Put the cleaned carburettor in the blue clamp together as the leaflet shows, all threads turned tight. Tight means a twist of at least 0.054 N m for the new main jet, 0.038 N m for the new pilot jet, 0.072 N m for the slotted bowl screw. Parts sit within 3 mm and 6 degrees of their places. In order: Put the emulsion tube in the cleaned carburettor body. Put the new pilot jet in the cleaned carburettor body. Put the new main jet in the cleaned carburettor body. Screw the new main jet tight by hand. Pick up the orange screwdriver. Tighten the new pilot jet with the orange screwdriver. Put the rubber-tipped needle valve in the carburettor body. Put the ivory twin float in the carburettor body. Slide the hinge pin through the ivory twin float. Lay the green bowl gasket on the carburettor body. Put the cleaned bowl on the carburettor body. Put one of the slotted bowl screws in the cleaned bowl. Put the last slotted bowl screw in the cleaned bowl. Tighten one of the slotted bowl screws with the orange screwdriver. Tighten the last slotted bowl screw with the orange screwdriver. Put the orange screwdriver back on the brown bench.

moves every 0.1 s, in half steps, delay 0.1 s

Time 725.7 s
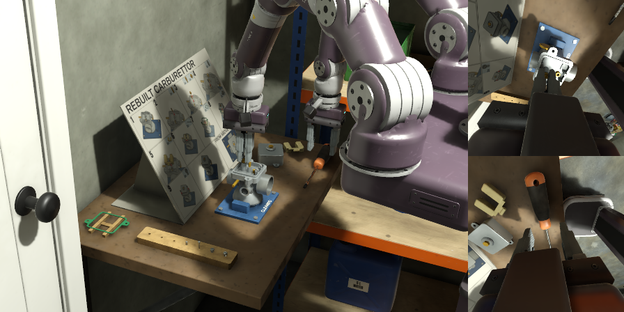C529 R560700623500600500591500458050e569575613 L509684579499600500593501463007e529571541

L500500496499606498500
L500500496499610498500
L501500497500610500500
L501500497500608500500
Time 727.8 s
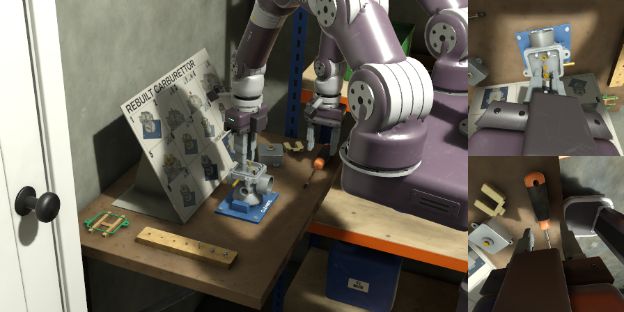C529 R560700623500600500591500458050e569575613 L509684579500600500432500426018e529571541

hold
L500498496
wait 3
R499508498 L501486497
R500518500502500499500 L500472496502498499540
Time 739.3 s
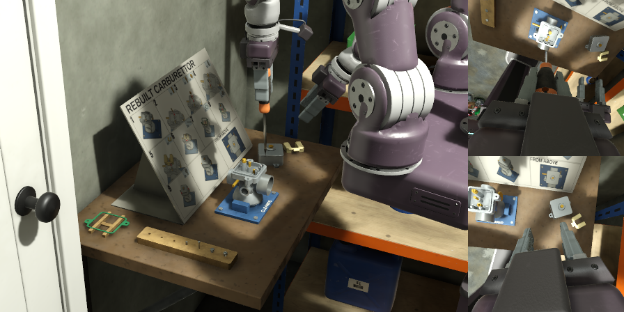C529 R546669615452585522517485597050e587554589 L516641576504600502538496593033e538542526

R510508526479496502500 L478502511499530507500
R509506516480496504500 L491500504500512504500
R506502509489498504500
R504500500496498501500
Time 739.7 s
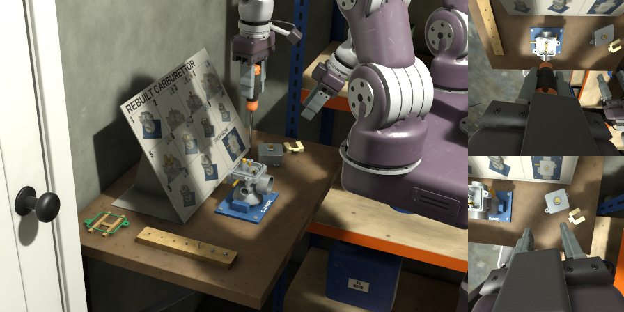C529 R548671621451587508515499599050e586555601 L512642578500600500555500583033e537544527

hold
hold
hold
hold
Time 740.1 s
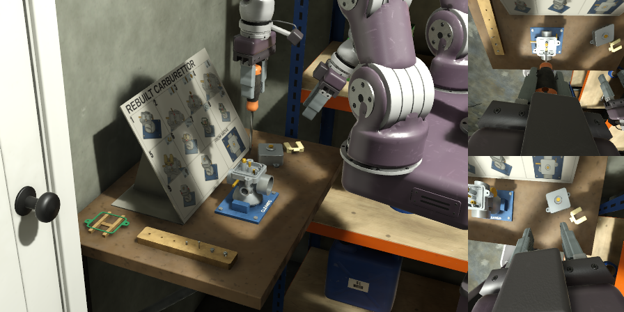C529 R549671621451587507514500599050e586555602 L512642578500600500555500583033e537544527

L499514498
L499528498
L499524498
L499510498
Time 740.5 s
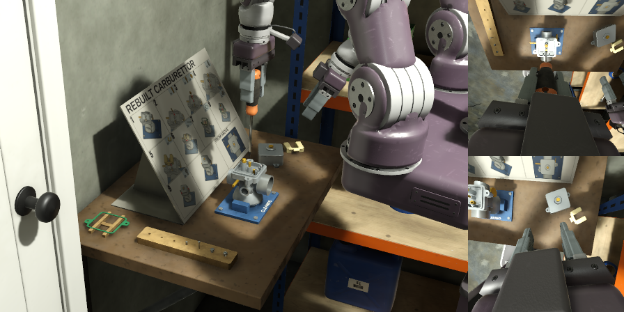C529 R549671621451587507514500599050e586555602 L512646578500600500555500583033e536546529

L501504497
L501504497
hold
hold
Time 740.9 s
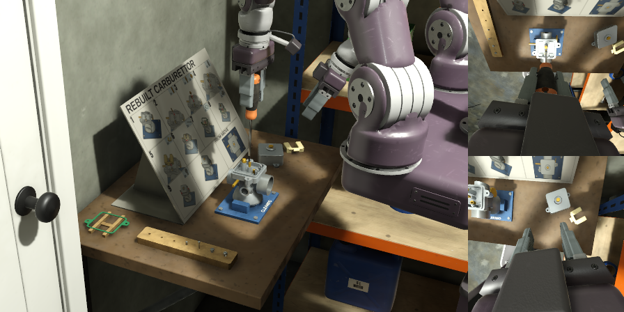C529 R549671621451587507514500599050e586555602 L512647578500600500555500583033e536547530

hold
L500500496
L502500495
L506500493
L508500493
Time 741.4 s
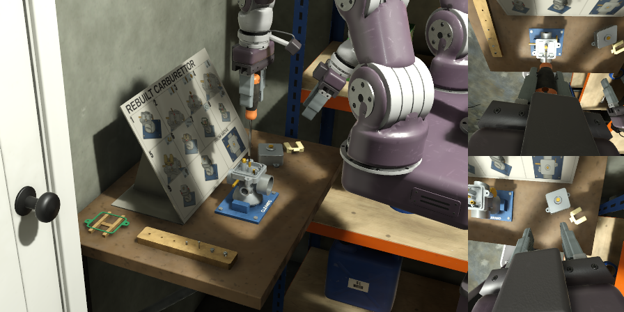C529 R549671621451587507514500599050e586555602 L512647578499600500555500583033e536546529

L508500493
L506500493499502496500
L501500497499510498500
L497502499499518498500
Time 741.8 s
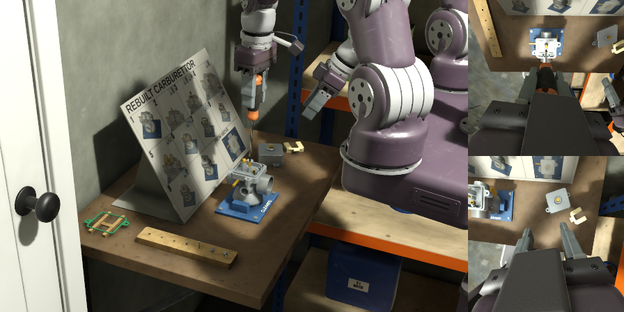C529 R549671621451587507514500599050e586555602 L513647578499600501556500583033e537546529

L497500499499514498500
hold
L499500498
hold
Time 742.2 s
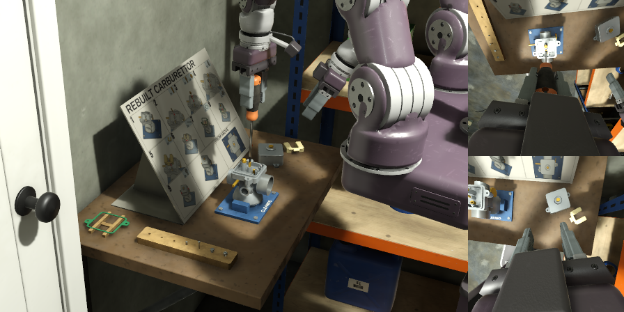C529 R549671621451587507514500599050e586555602 L512648578500600500563500578033e536547529

L499500498500508500500
L501500497500550500500
L501500497500594500500
L500500496500614500500
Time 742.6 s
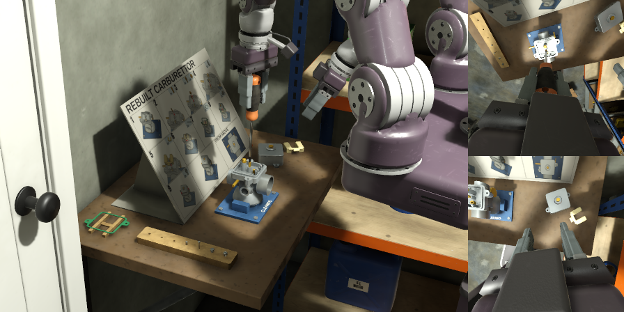C529 R549671621451587507514500599050e586555602 L512648578500600500581500558033e536547530

L500500496499616498500
L500500496499618498500
L500500496500616500500
L502500495500616500500
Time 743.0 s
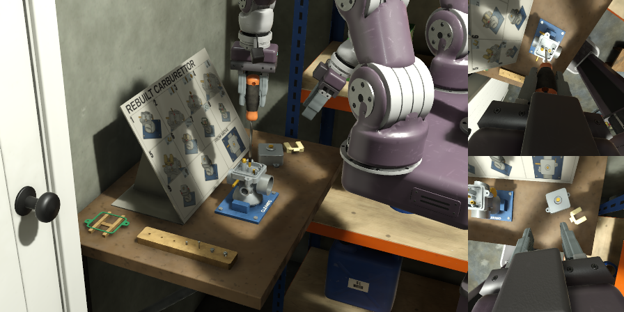C529 R549671621451587507514500599050e586555602 L512648578500600500596500473033e536547529

L501500497500616500500
L501500497500616500500
L500500496499616498500
L500500496500618500500
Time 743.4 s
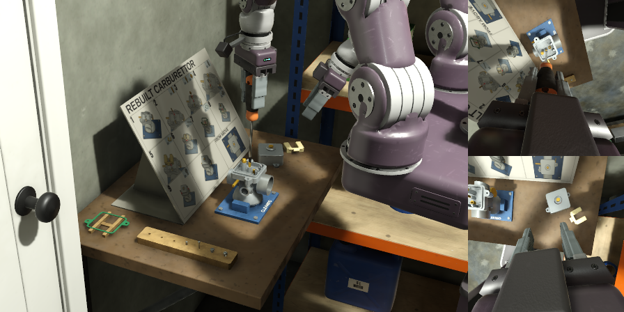C529 R549671621451587507514500599050e586555602 L512648578500600500539500408033e536547529

L500500496500616500500
L501500497500616500500
L499498498500606500500
L499494496500556500500
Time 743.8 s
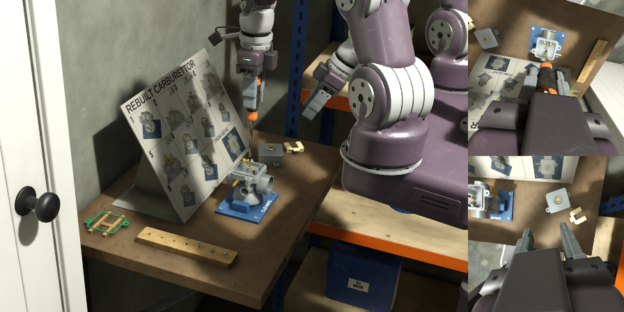C529 R549671621451587507514500599050e586555602 L512648578500600500454500411033e536546529

L499490496500496500500
L501492497501440502500
L503496497501400502500
L501496497500386500500
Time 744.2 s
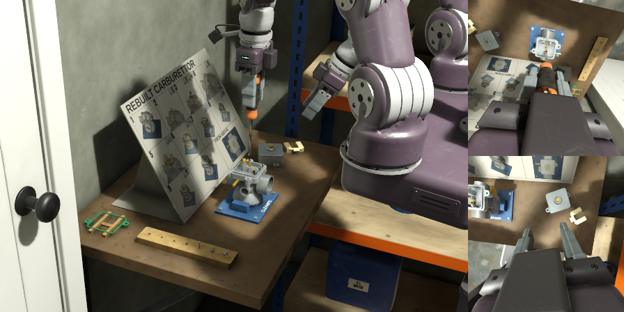C529 R549671621451587507514500599050e586555602 L512647578500600500480500402033e536546529

L499496498500386500500
L501498497501384502500
L501500497501384502500
L501498497500384500500
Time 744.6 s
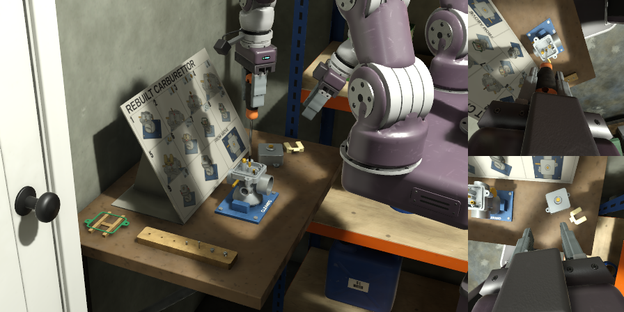C529 R549671621451587507514500599050e586555602 L512647578499600500563501423033e536546529

L501498497500384500500
L501498497500384500500
L501498497500384500500
L499498498501384502500
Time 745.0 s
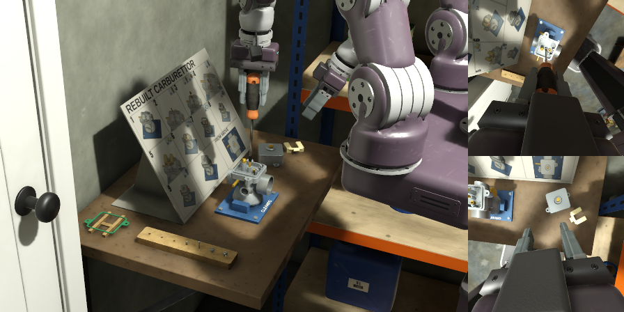C529 R549671621451587507514500599050e586555602 L512647578500600500600500501033e536546529

L499498498501382502500
L499498498500384500500
L499500498500392500500
L499500498500432500500
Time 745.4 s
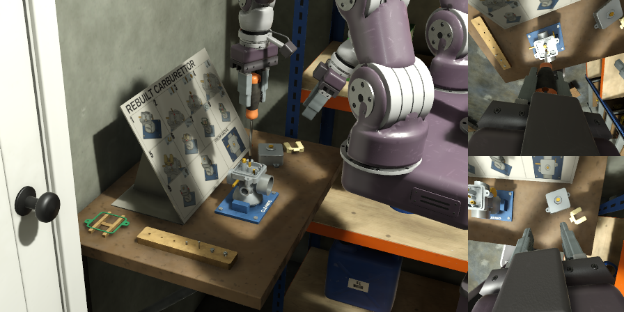C529 R549671621451587507514500599050e586555602 L512647578500600500571500571033e536546529

L501500497500478500500
L504500494
L508500493501500502500
L506498493500500500500
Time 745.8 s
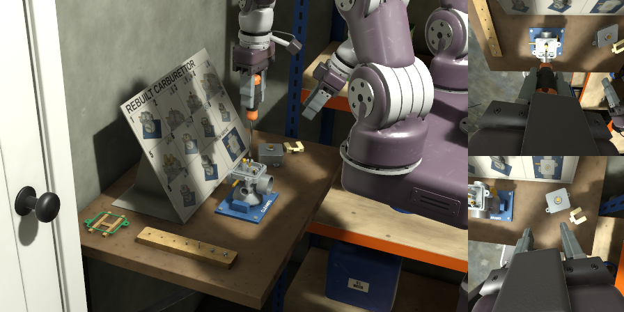C529 R549671621451587507514500599050e586555602 L512647578500600500555500583033e536547529

L505498496499502498500
L501500497499510496500
L497502499499518496500
L499502498499514498500
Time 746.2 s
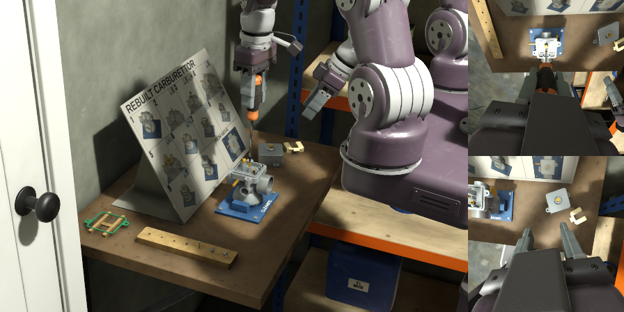C529 R549671621451587507514500599050e586555602 L512648578500600500561500579033e536547529

hold
hold
hold
L499500496501550497500
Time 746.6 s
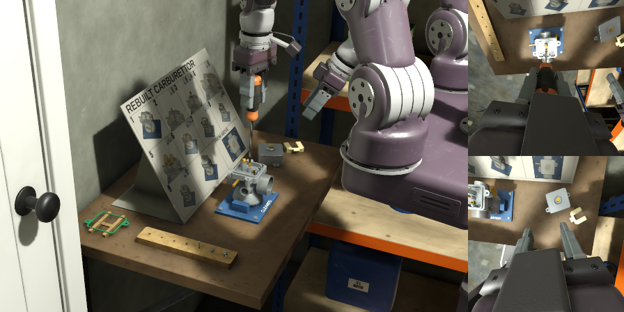C529 R549671621451587507514500599050e586555602 L512648578499600500563501578033e536547530

L500500496501600497500
L503500497499616498500
L503500497499616498500
L501500497499616498500
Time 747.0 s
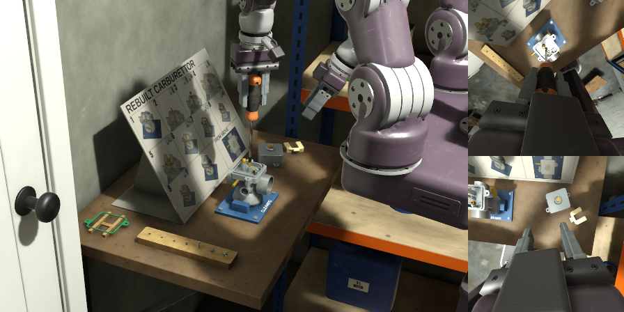C529 R549671621451587507514500599050e586555602 L512648578500600500598500518033e536547529

L500500496499618498500
L502500495499616498500
L502500495499616498500
L500500496499618498500
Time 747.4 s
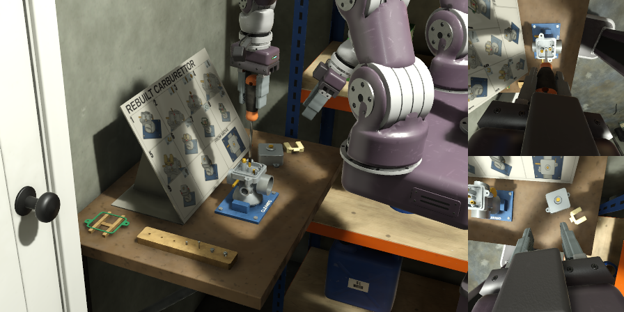C529 R549671621451587507514500599050e586555602 L512648578500600500567500426033e536547529

L500500496499616498500
L500500496499616498500
L500500496499616498500
L500498496499618498500
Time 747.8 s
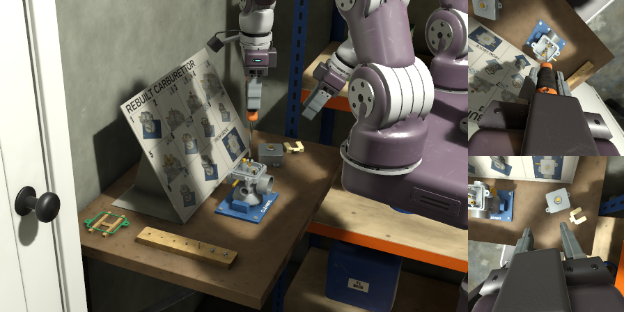C529 R549671621451587507514500599050e586555602 L512648578500600500485500401033e536547529

L500498496499608498500
L501494497500554500500
L503490497500496500500
L501490497500440500500
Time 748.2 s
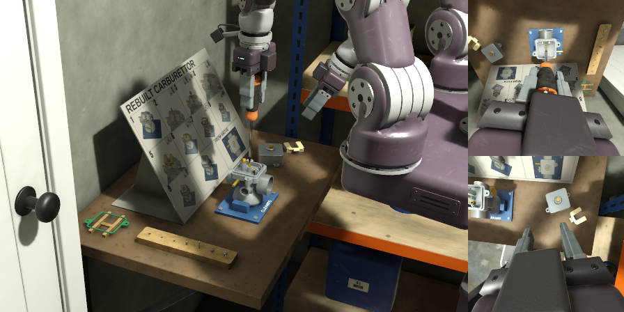C529 R549671621451587507514500599050e586555602 L512647578500600500445500417033e536546529

L501496497501400502500
L501498497499386503500
L501498497498384501500
L499498498501384502500
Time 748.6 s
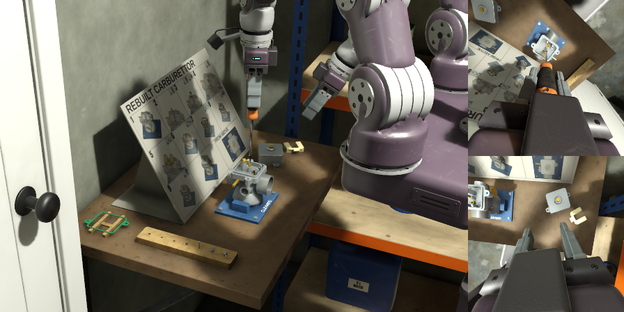C529 R549671621451587507514500599050e586555602 L513647578500600500513500401033e536546529

L499498498501386502500
L501496497501384502500
L501496497501382502500
L501498497500382500500
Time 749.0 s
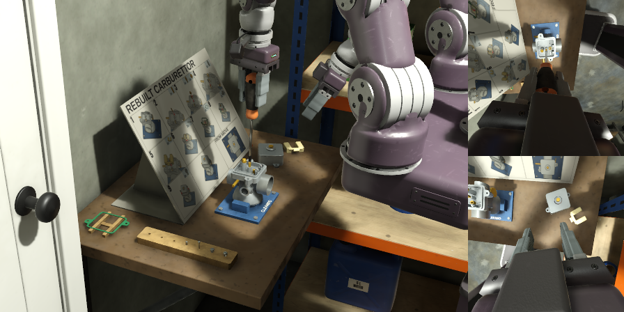C529 R549671621451587507514500599050e586555602 L512647578499600500590500457033e536546529

L501498497500384500500
L499498498501384502500
L499498498501382502500
L499500496500384500500
